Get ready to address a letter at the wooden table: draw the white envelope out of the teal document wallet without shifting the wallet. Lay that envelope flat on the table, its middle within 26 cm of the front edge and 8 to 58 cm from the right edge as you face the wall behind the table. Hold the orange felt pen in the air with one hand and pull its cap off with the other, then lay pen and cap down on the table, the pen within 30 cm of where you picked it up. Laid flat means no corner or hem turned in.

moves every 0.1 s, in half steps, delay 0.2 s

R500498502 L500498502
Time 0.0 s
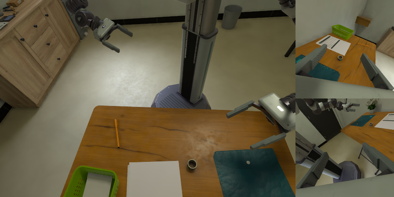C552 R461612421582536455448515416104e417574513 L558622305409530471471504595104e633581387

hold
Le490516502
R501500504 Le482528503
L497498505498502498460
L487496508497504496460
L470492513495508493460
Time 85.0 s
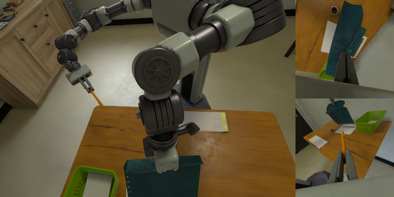C552 R420640368558536427422500438009e408607478 L502623279499598478515478403002e550544332

L581498497499506496500e559500503
L581496497499504496500e554494508
L581496497499504496500e554496510
L581498497e553496512
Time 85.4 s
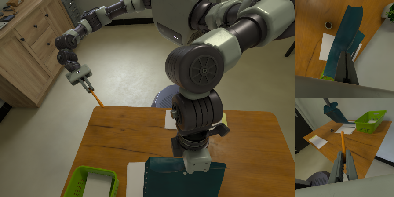C552 R420640368558536427422500438009e408607478 L516624278500597477510477403002e565543333

L583498497500502498500e551494514
L581498497500502498500e549498515
L581498497500502498500e545498515
L580498495500502498500e543498515
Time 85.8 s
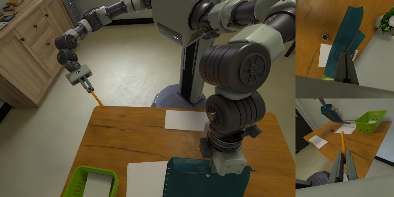C552 R420640367558536427422500438009e408607478 L535624276501597477507477403002e578542335

L578498496e543504513
L581498497
L583500497502500500500
L581498497e529498516
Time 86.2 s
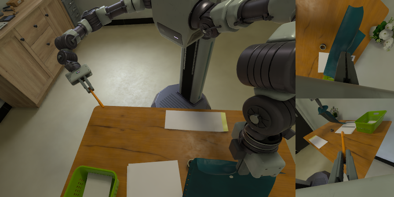C552 R420640367558536427422500438009e408607478 L552624275501597477505477403002e589542339

L581498497e525494518
L579498498502502498500
L577508500
L570520505504500499500
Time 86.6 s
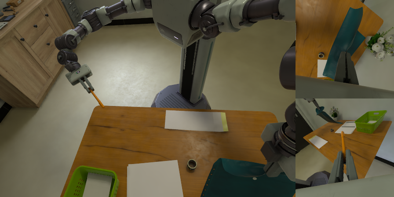C552 R420640367558536427422500437009e408607478 L568624274501598478505478403002e597543343

L549538515506500501500
L528554524508502501500
L509562529508502501500
L498564529508502501500
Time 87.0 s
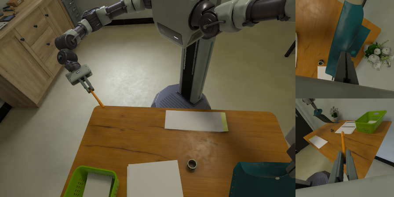C552 R420640367558536427422500438009e408607478 L582629274500598481505481402002e604547344

L495562531511502502500
L495562533511502502500
L497558533509500503500
L497558535509500503500
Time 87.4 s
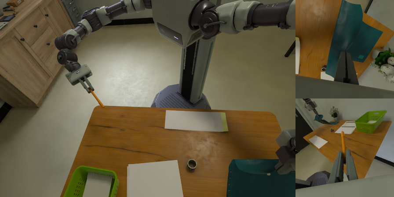C552 R420640367558536427422500438009e408607478 L583642280499599488503488401002e608554342

L498556537511500502500
L500556536511500502500
L499552533509500503500
L499550533508502501500
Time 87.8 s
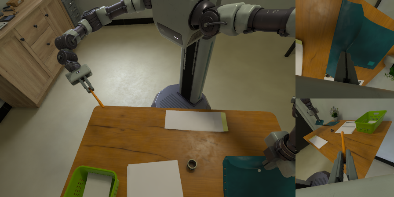C552 R420640368558536427422500438009e408607478 L582655286497600495503495400002e610561341

L499544531508502501500
L500540528506500501500
L500538526507500503500
L500538526507500503500
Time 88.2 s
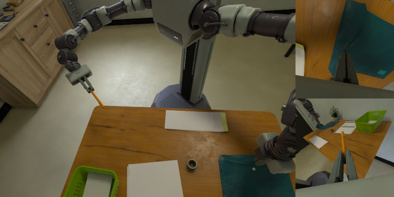C552 R420640367558536427422500438009e408607478 L582666292496600501502502400002e611567340

L501532522
L501522516502500502500
L500510510
L501502506502500500500
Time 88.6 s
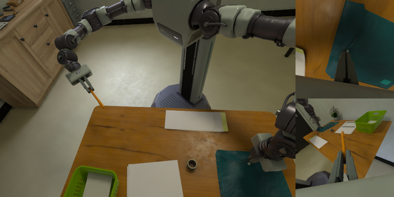C552 R420640367558536427422500438009e408607478 L582674297495600506503506400002e612571339

hold
hold
hold
L502504500498498498500
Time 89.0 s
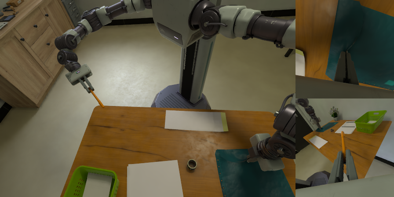C552 R420640367558536427422500438009e408607478 L582675298495600507503507400002e611572339

L501510496493498497500
L501516494491496495500
L501520494491496495500
L502520498493498495500
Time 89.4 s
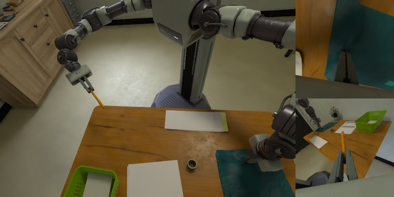C552 R420640368558536427422500438009e408607478 L582677297496600505504505400002e611572339

L502518500
L502514500497500496500
L502516500
L502512502
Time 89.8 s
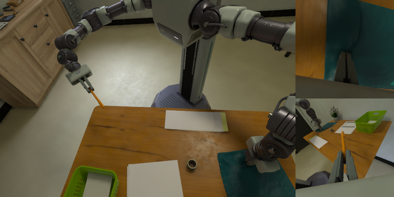C552 R420640368558536427422500438009e408607478 L582681296499600500505500400002e611575338

hold
hold
hold
hold
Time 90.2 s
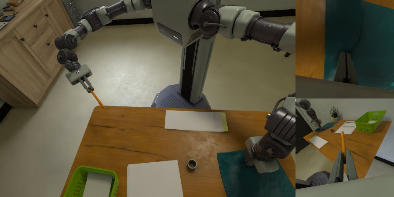C552 R420640368558536427422500438009e408607478 L582681295500600500505500400002e611576338

L502504502
L502498502
L500492502500502500500
L501486504500504500500
L501482504498508500500
L501482504498510500500
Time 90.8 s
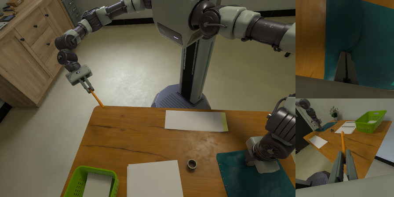C552 R420640367558536427422500437009e408607478 L582681295500600500505500400002e611575338

L499486504500510500500
L501492504
L500496502500504500500
L500496502
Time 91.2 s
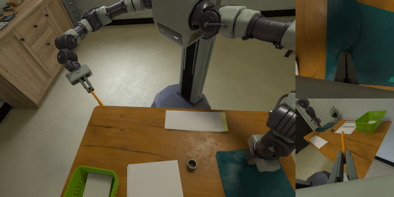C552 R420640368558536427422500438009e408607478 L582678296500600500499500400002e611573338

hold
hold
hold
L500504502
L498512502
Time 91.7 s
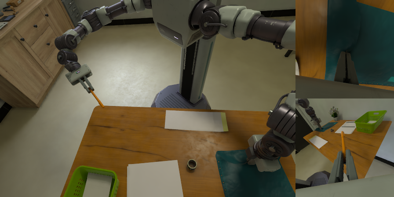C552 R420640368558536427422500438009e408607478 L582678295500600500497500400002e611573338

L498516502
L498514502500500500510
L498504502
L501496504500500500517
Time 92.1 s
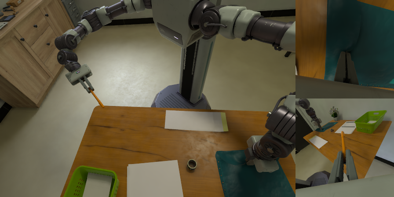C552 R420640367558536427422500438009e408607478 L582680295500600500497500400002e611575338

L501492504
L501490504500500500509
L500482502
L502472502
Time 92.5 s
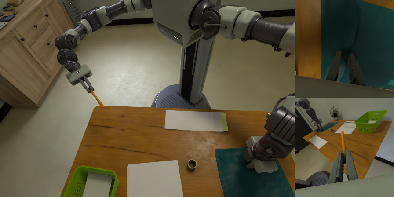C552 R420640367558536427422500438009e408607478 L581680295500600500497500400022e611575338

L503458504
L501448504
L501452504
L501466504
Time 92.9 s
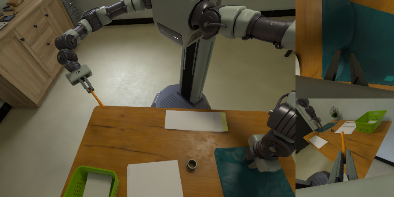C552 R420640367558536427422500438009e408607478 L581675295500600500497500400026e611572339

L500482502
hold
hold
hold
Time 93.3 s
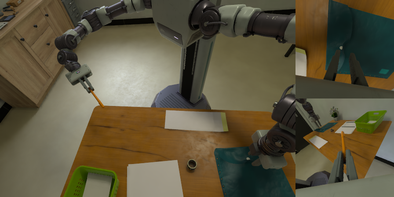C552 R420640368558536427422500438009e408607478 L581668295500600500497500400026e612567340

L501498504
L501502506500498500486
L502510510
L502522514498494500500
L501530518498492500500
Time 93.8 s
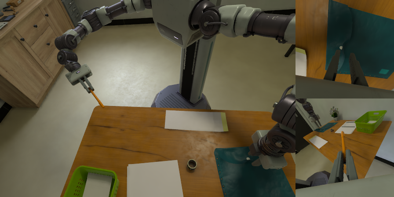C552 R420640367558536427422500438009e408607478 L581668296500600500498500400026e612567340

L503532516500492500500
L501526506
L501520496
L501514492
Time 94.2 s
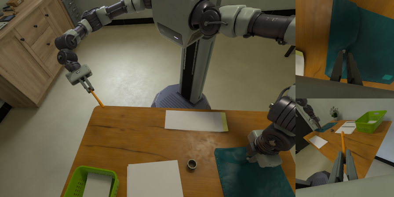C552 R420640368558536427422500438009e408607478 L582674298500600500502500400012e612569340

L502512489
L502510488
L502512488
L500512490
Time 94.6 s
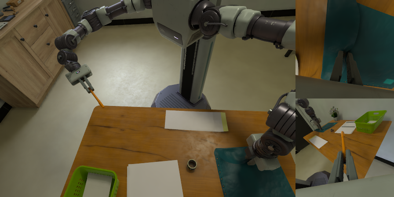C552 R420640367558536427422500438009e408607478 L582678297500600500503500400012e612573339

L501514494
L502514498
L500510500
L500510502
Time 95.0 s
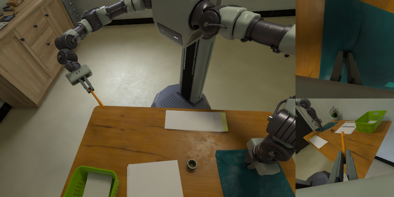C552 R420640367558536427422500438009e408607478 L582681294500600500503500400012e611578337

hold
hold
hold
L500514500496500499500
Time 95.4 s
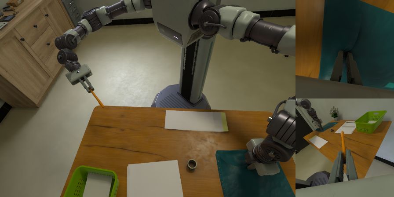C552 R420640368558536427422500438009e408607478 L582681293500600500503500400012e611579337

L500518500492500499500
L500520500
L500520502496500501494
L501516506498500500494
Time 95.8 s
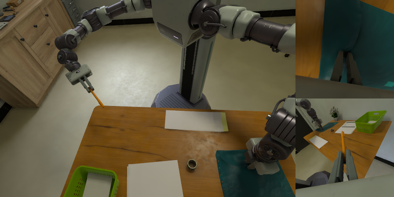C552 R420640368558536427422500438009e408607478 L582681293500600497503497400011e611578337

L502512512498500500495
L501504508500500502500
L501500506502500502500
L501492506502500500500
